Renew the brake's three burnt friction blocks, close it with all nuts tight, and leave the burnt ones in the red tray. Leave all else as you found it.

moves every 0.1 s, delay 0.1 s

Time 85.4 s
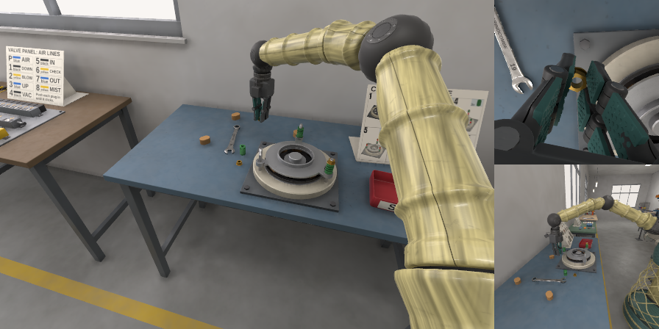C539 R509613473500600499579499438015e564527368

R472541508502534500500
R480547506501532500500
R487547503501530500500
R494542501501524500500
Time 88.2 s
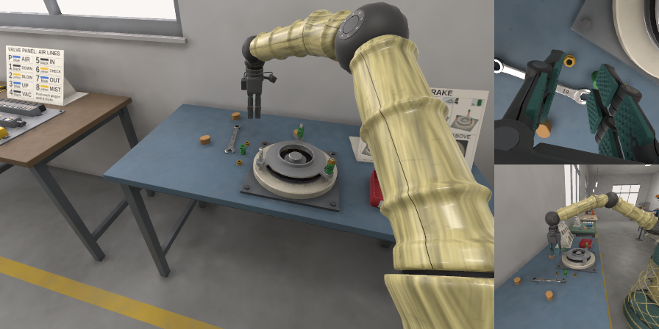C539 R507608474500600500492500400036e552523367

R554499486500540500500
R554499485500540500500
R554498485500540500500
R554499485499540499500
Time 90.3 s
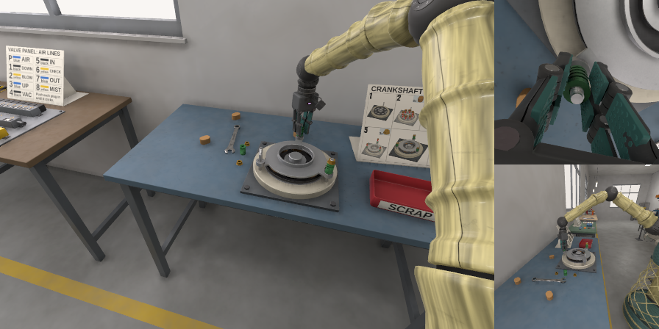C539 R551620462500600500406500465022e575510357

R500461500
R501466500500502500500
R503477502500506500500
R509489507500517499500
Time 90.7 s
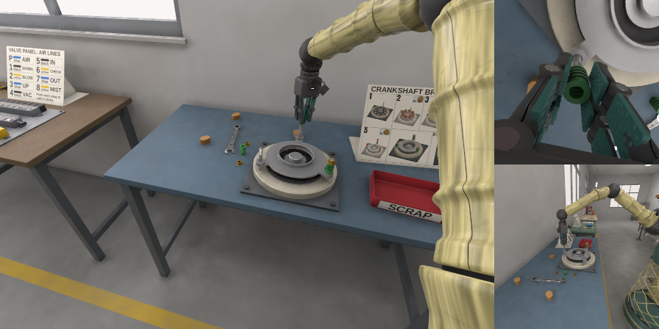C539 R551606462500600500406500467022e575504354

R516496511500529499500
R522499514500539500500e493508507
R525499516501545500500e493510508
R525500517501546499500
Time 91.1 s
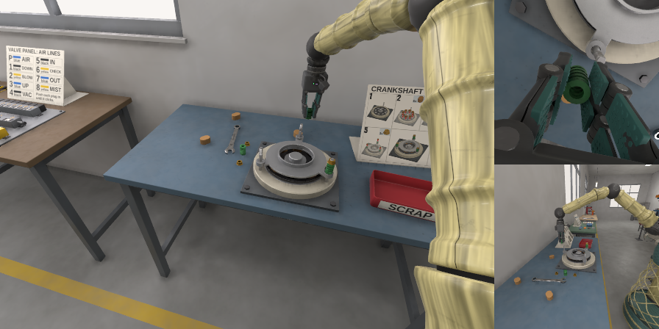C539 R559604468500600500401500514022e572505355

R524499518501546499500
R525499518501547499500
R526499517501546500500
R526500517501546500500
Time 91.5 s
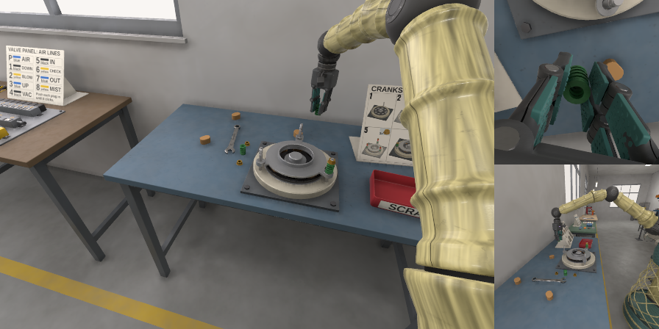C539 R570604475500600500433500574022e568511360

R525502517500546499500
R520510514500539499500
R515521511501530499500
R510535506501517500500
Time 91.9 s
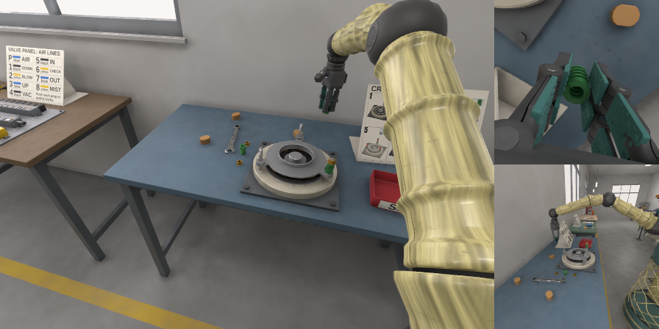C539 R580607482500600499488501599022e565521365

R504546502501506500500
R501552499
R500551499
R500544499500500500500
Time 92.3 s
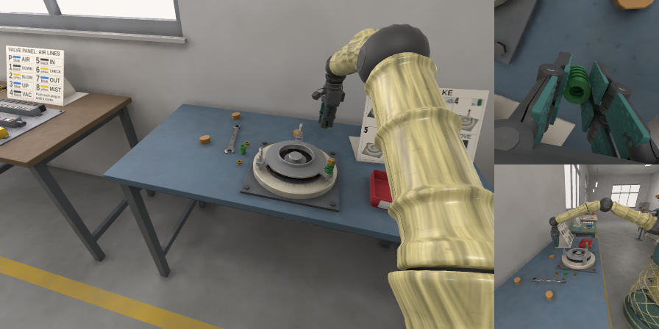C539 R582627483500600500499500600022e565531369

R500536499e504519506
R499524499
R499514499
R498505500
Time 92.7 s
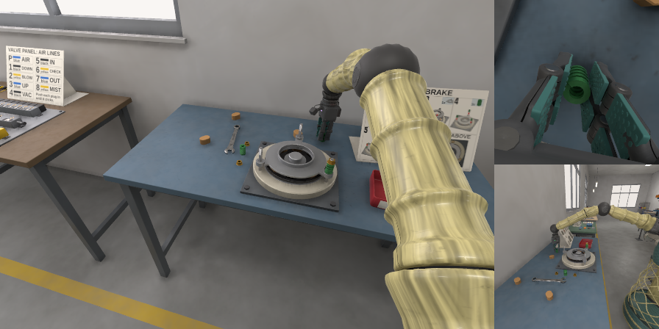C539 R582642483500600500499500600022e566540372

hold
R499500499
hold
R500500499500500500514
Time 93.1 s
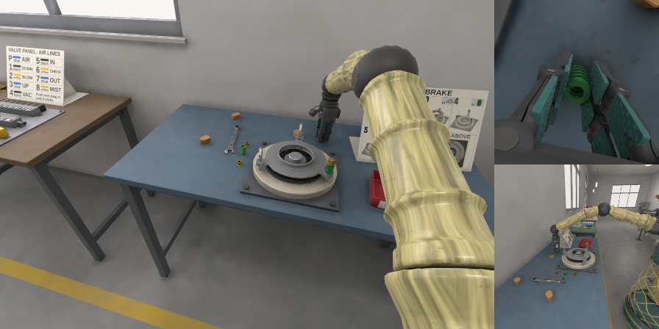C539 R581643483500600500499500600022e566540373

hold
hold
hold
R499497500
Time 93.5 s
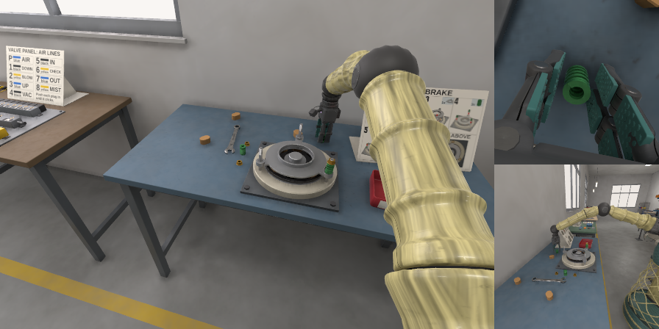C539 R582643483500600500499500600036e566540373

R499490500
R499481499500501500500
R499466498500507500500
R498453497500513500500
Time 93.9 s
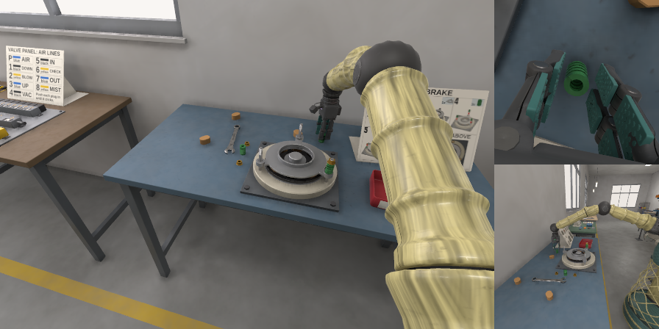C539 R582637483500600500501500600036e566538372

R497447491500520499500
R496447482500526499500
R493453470500530500500
R492463459500531500500
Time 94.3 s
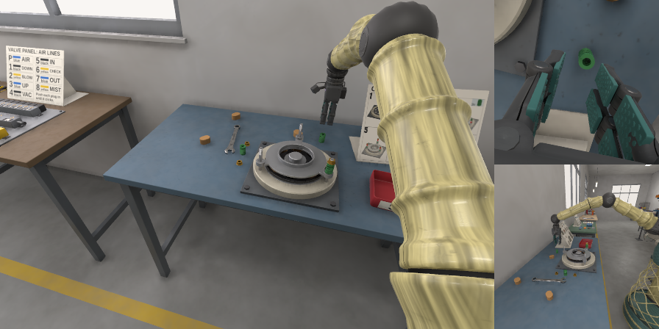C539 R580616478500600500533500595036e563523366

R491475451500529500500
R489485447500527500500
R488493445499525500500
R488498444499523500500e477462469
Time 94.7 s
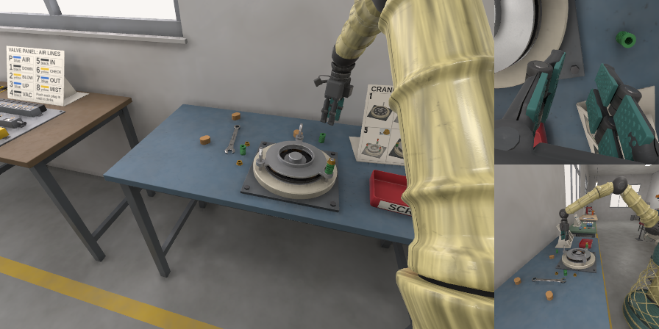C539 R576607457500600501569499573036e554499353

R488500444499522500500e477467469
R488500444499523500500e474470469
R487499444499523500500e472473470
R486499445499522500500e471476470
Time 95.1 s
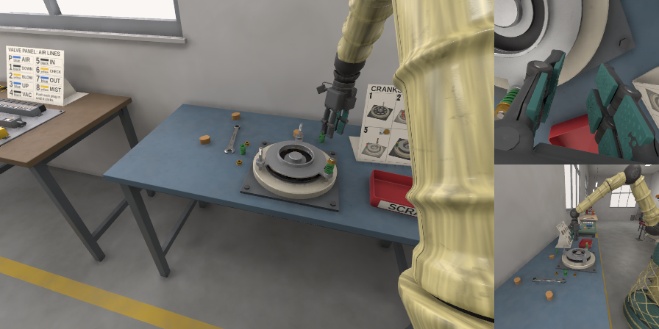C539 R571606433500600501589500545036e544483339

R487500446499521500500e471479470
R488500449499520500500e473482472
R491500461499516500500e480487479
R494500475499510500500
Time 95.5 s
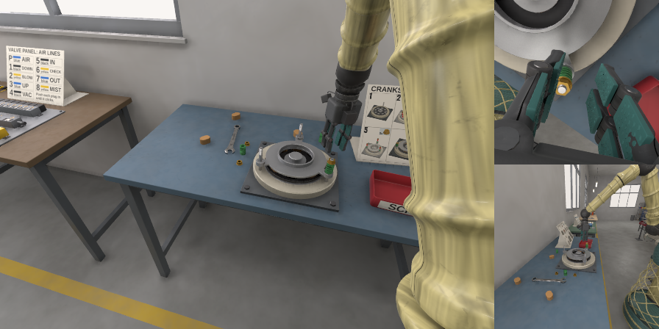C539 R566606411500600501599500516036e533473326

R497501488498505500500
hold
hold
hold
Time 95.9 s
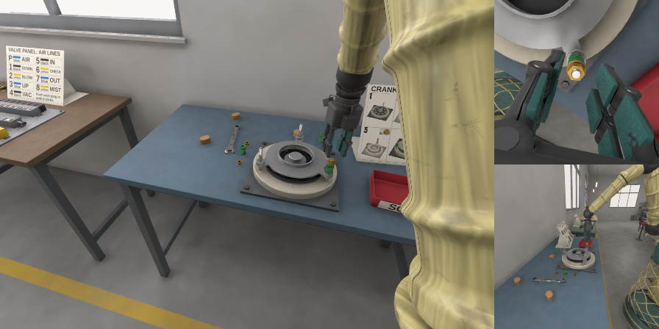C539 R565607406500600500600500509036e529471322

hold
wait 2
R500501500
hold
hold
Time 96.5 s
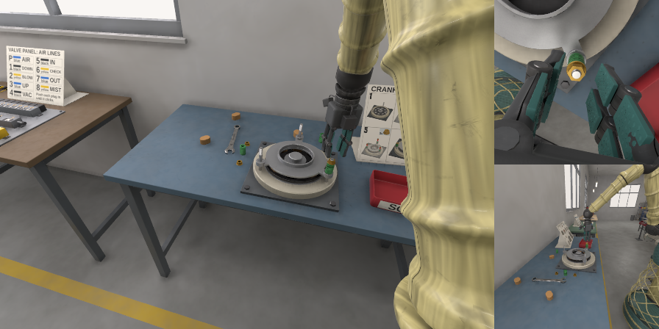C539 R565607406500600500600500510036e529472322

hold
R500503498501496500496
R500507497501492500500
R500512498500489500500
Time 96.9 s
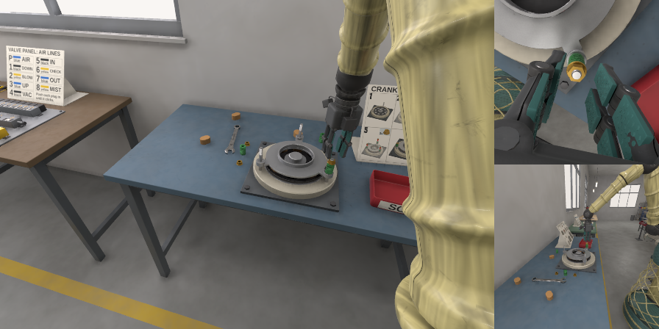C539 R565608406500600500599500514032e530472322

R500515498500489500500
R500515499
R500511499500498500500
R500505499
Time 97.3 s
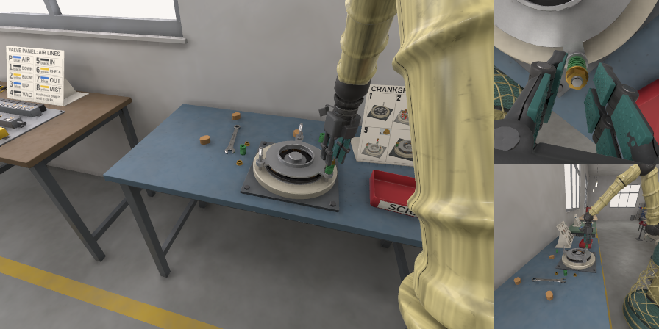C539 R565614405500600500597500525032e533473325

R501501499
R501500499
R499500500
hold
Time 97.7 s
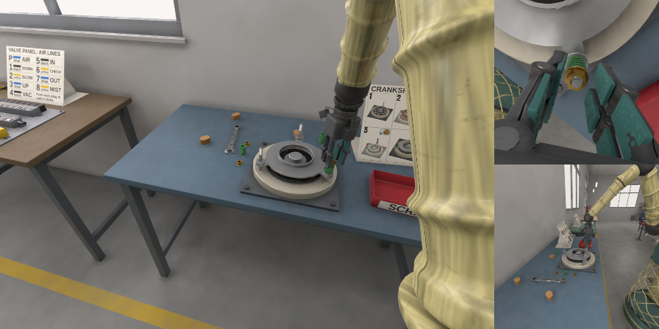C539 R566615405500600500597500525032e534473326

hold
hold
R500500500500500500468
hold
hold
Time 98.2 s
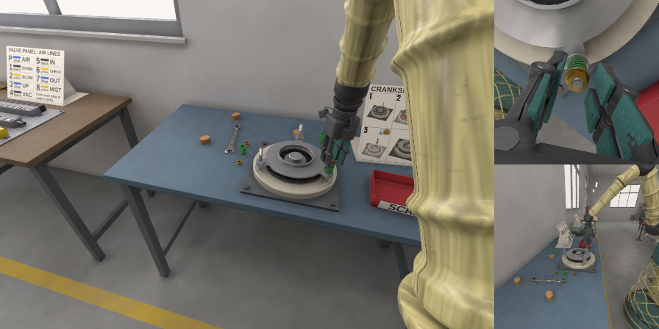C539 R565615405500600500597500525032e534473326

hold
R499499500
hold
R499499500500498500500
R499499500500487500500
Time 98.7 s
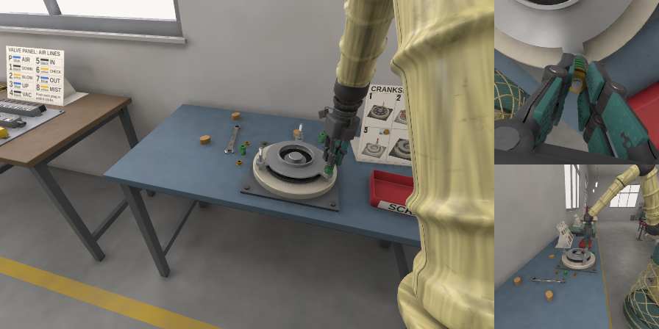C539 R565615405500600500597500525015e534473326

R499499500500473500500e525495496
R499499500500460500500
R499499500500451501500
R499499500499447501500e550495495
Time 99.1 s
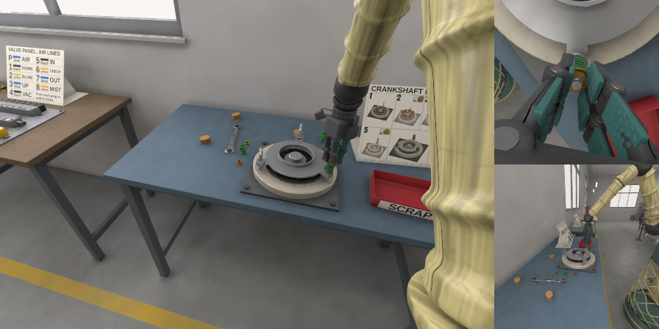C539 R565615405501600500582499558015e542471325

R499499500499446501500
R499499500499446501500
R500499500499446501500e553503495
R500499500499447501500
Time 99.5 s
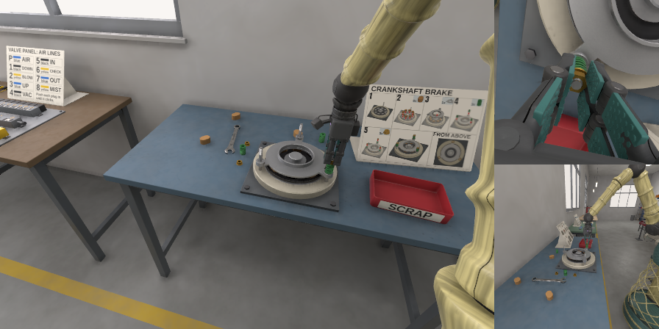C539 R565615405501600500516500599015e561470323

R500499500499447502500
R500500500499447502500
R500500500500447501500e552514496
R500500500500447501500
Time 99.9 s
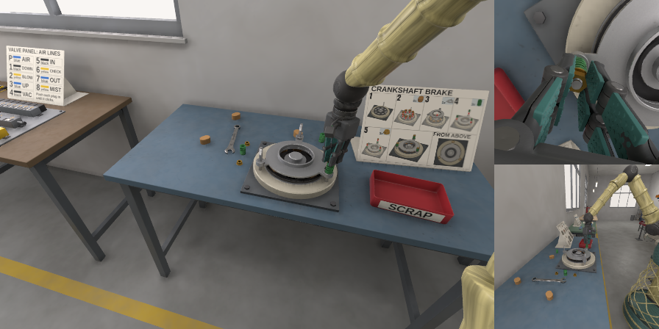C539 R565615405501600500441500580015e581473321

R500500500499447501500
R500500500499447501500e548522498
R500500500500447501500
R500500500500447501500e545526499
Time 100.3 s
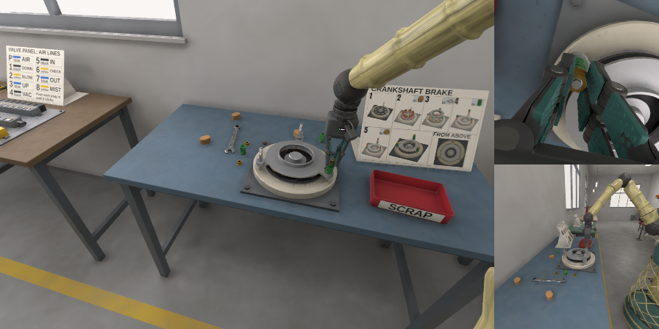C539 R566614405501600500401501513015e601481320

R500500500499447501500
R500500500499447501500e538528500
R500500500499447501500
R500500500500447501500e532529500
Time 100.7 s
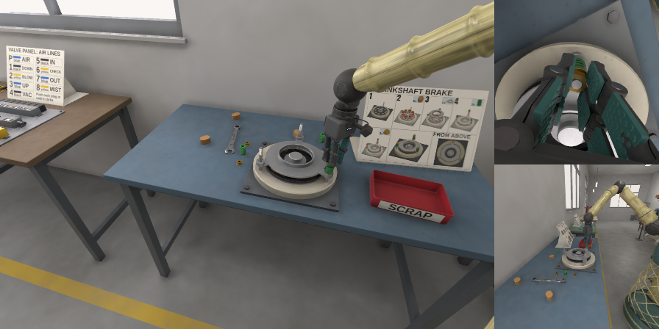C539 R565614405501600500421500438015e618492319

R499500500500447501500
R500500500499447501500e527528501
R499500500499447500500
R499500500500447500500e521526502
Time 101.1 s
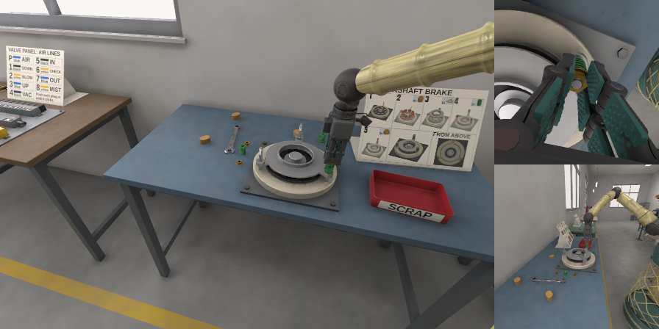C539 R565614405500600500489500401015e630503320

R499500500500447501500
R499500500499447501500
R499500500499446501500e514522502
R498500500499447500500
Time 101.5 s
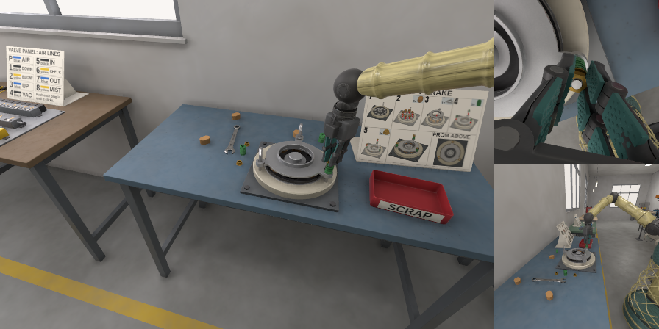C539 R565614405500600500563500423015e638513320

R499500500500447501500e511520501
R499500500500446501500
R499500500499448500500e509517502
R498499500499456500500
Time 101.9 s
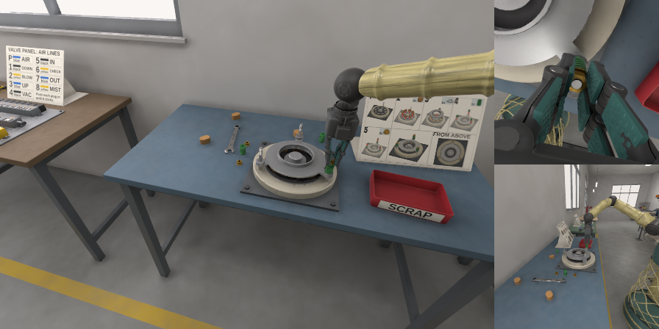C539 R565614405500600500600500492015e643521320

R498499500499466501516
R498499500500481501500
R499500500500493500500
hold
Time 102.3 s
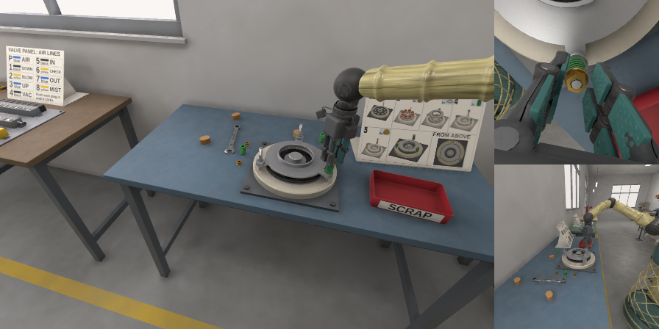C539 R565614406500600500591500541031e645525321

R499500499
hold
hold
hold
R499500500500514500500
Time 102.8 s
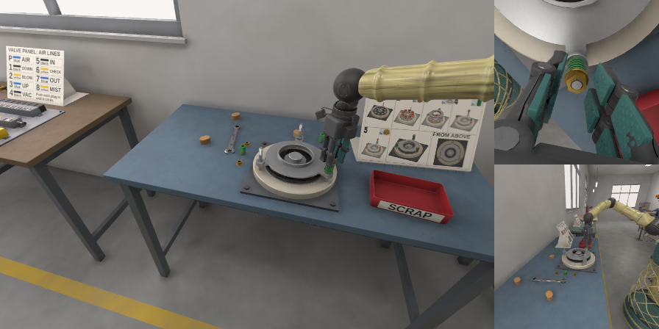C539 R565614406500600500591500542031e645525321

R499500500500529500500e498495499
R499499499501541500500
R500499499501549500500
R500499499500553500500e491484499
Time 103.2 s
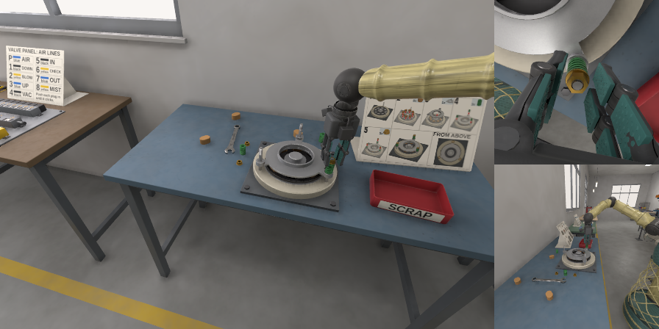C539 R565614405500600500600500496031e643523321

R499499500500554500500
R499500500500554499500e488482500
R500499499500554499500
R500500499501554500500e487480498
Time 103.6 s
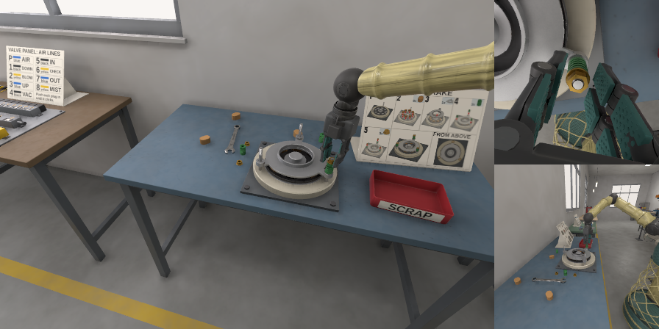C539 R565614406500600500567500425031e639515320

R500499500501553500500
R499499500500554500500e482477499
R499499500500554499500
R499500500500553499500e477476500
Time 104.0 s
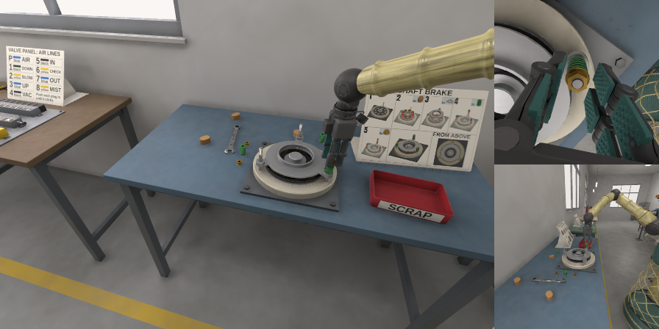C539 R565614406500600500492500400031e632506320

R499499500501554500500
R501499499501554500500e474474498
R500499499500554500500
R499499499500554500500e467474501
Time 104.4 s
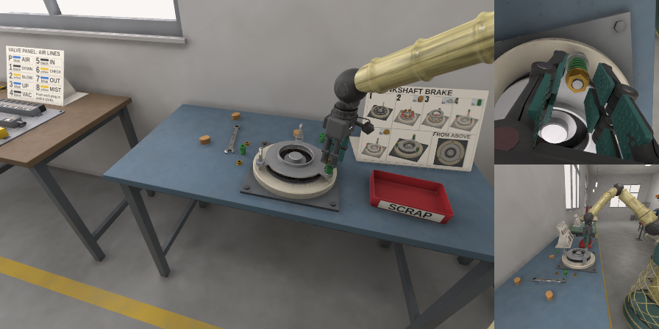C539 R565614406500600500423500436031e622495319

R499499500500554499500
R499499500500553500500e461476501
R499499500501553500500e461478500
R500499499501554499500
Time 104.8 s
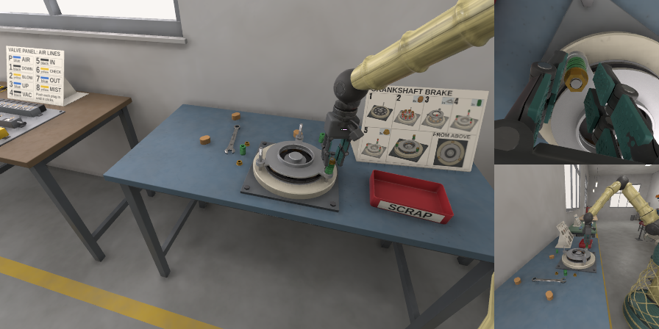C539 R565614406500600500401500511031e606483320

R500499499500553499500e456481502
R499499500500553500500
R499500500500554500500
R500500500501554500500e454488503
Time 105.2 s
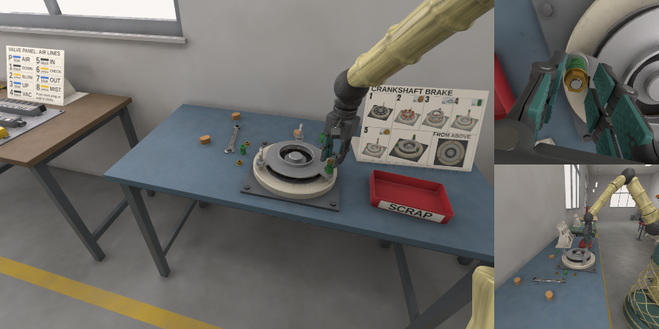C539 R565614406500600500439500580031e587475320

R499499500501553500500
R499499499500554500500
R500499499500553500500e454495505
R499500500500553499500
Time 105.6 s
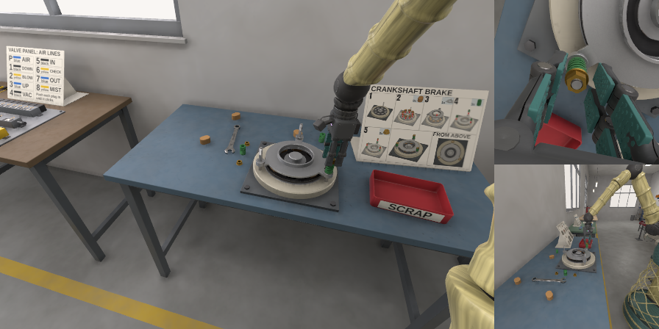C539 R565614405500600500516500599031e567471322

R500500500500554499500e454501505
R499500500500554500500
R500499500501553500500
R500499500501553499500e453507505
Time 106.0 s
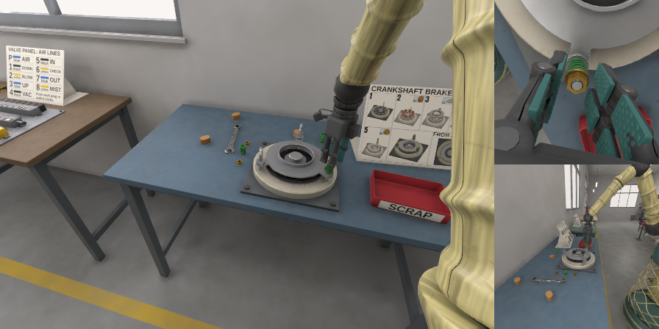C539 R565614406500600500582500557031e548471324

R499499500500552499500
R499500499500544500500e453513507
R500500500500535500500e455515506
R500500500500520500500
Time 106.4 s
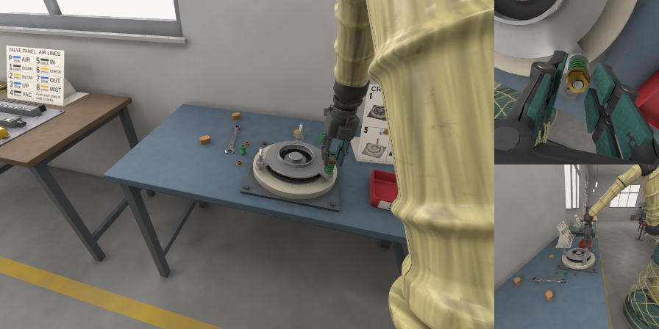C539 R565615405500600500599500490031e527475326

hold
hold
R500500499500499500469
hold
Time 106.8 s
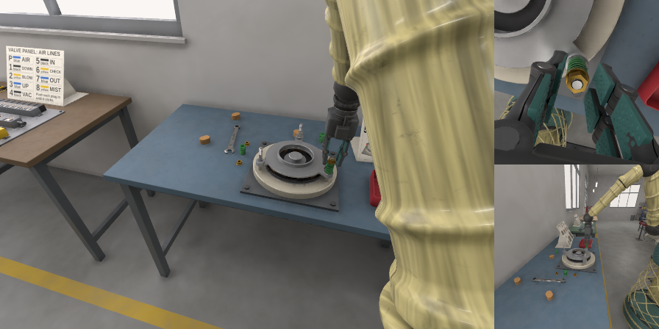C539 R565614406500600500598500479031e521477328

hold
R498499500500500500500
R498499500500498500500
R499499500500486500500
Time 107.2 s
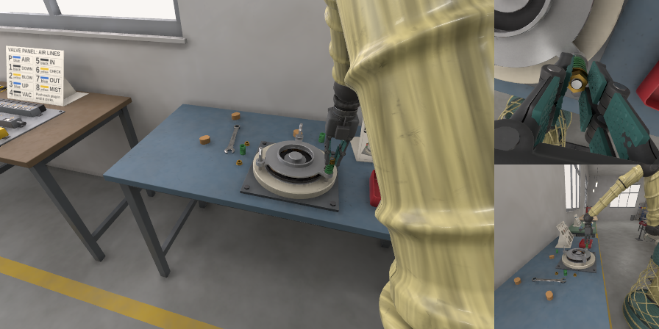C539 R565614405500600500598500479018e521477327

R499499500500473500500
R499499500500460500500
R499499500500450500500
R499499500500446501500
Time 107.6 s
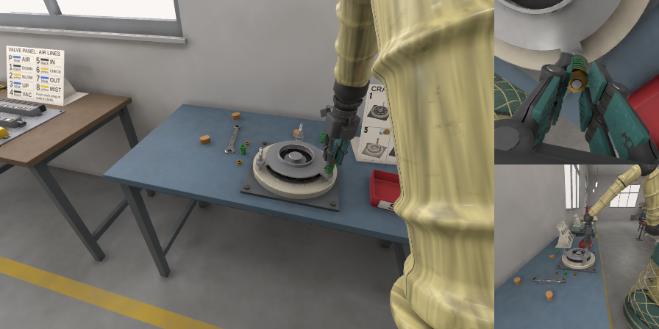C539 R566614406501600500597499524018e528475326

R499499500499445501500e551490494
R500499500499446501500
R500499500499446501500
R500499500499446501500e553498495
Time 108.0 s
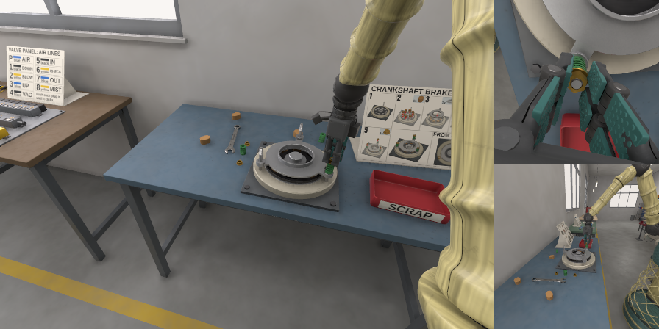C539 R566614405501600500550499587018e547471324

R500499500499446501500
R500500500499446502500
R500500500499446502500
R500500500499446501500e552509496
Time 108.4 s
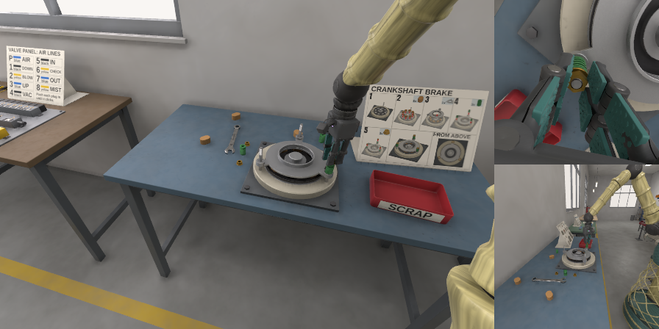C539 R565614405501600500471500596018e568471322

R500500500500447501500
R500500500499446501500
R500500500499447501500e550518497
R500500500499446501500
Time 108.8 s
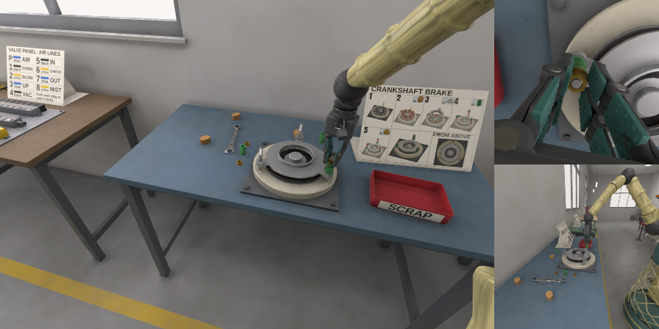C539 R565614405501600500411501545018e588475320

R500500500500446501500e548523498
R499500500500447501500
R500500500500447501500e544526499
R500500500499447501500
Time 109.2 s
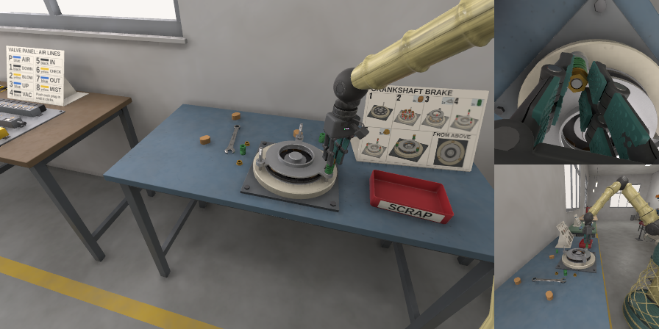C539 R565614405501600500405501468018e607484319

R499500500499446501500e538529500
R499500500499446501500
R500500499500446501500e533530500
R499500500500446501500
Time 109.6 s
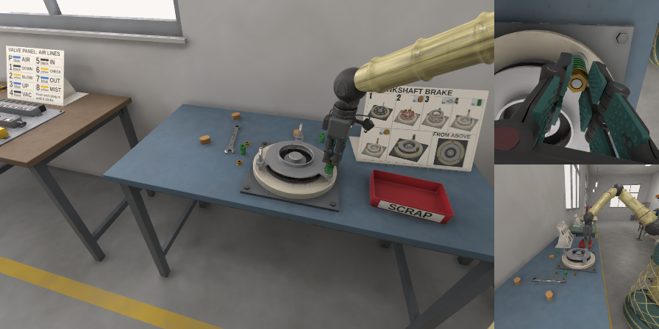C539 R565614405501600500458500409018e622495319

R499500500499446501500e526529501
R499500500499447501500
R499500500499446501500e521526501
R499500500499446500500
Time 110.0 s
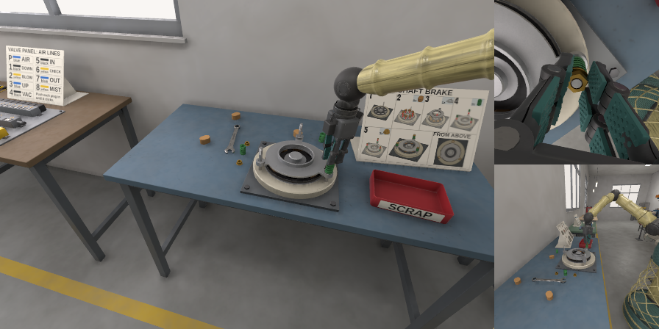C539 R565613405500600500536500407018e633507319

R499500500500446500500e516523502
R499500500499446501500
R499500499499446501500
R499500499500446500500e511519501
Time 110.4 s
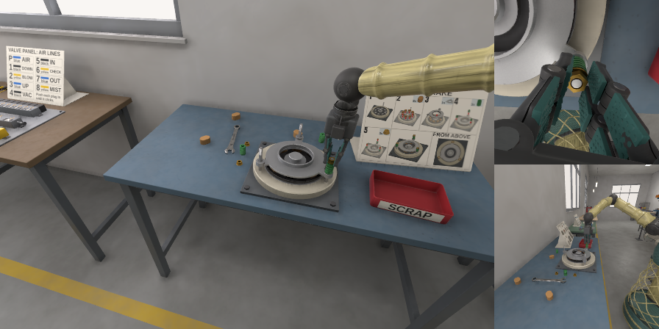C539 R565613405500600500592500462018e640516320

R499500499500448500500
R499500499499456501500
R499500500499465500512
R499500500500480500500
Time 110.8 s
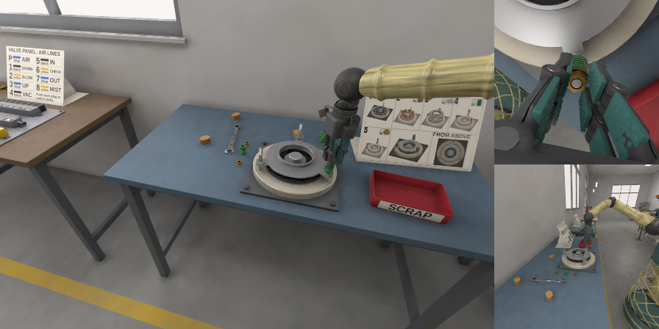C539 R565613405500600500595500531018e644523320

R499500499
hold
hold
hold
R500499500500513500500e500500500
